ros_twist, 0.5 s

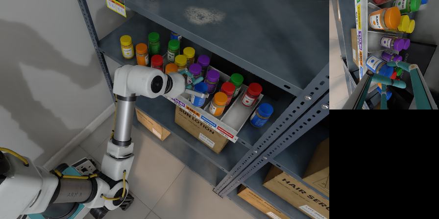R 644 -293 908, 70 -15 -70, 60 -39 69, 65, tips 0 54 154, 16 8 200, -40 22 200. Base. Camera 183 -520 1573, 40 33 -85, 63 -77 0

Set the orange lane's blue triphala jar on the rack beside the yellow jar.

twist: {linear: {x: -0.093, y: 0.078, z: 0.013}, angular: {x: 0.00, y: 0.02, z: 0.32}}
gripper: {position: 0.050}
thumb: {thumb_x: 0.000, thumb_y: 0.000, thumb_z: 0.000}
index: {index_x: 0.000, index_y: 0.000, index_z: 0.000}
middle: {middle_x: 0.000, middle_y: 0.000, middle_z: 0.000}
cmd_vel: {linear: {x: 0.000, y: 0.000}, angular: {z: 0.000}}
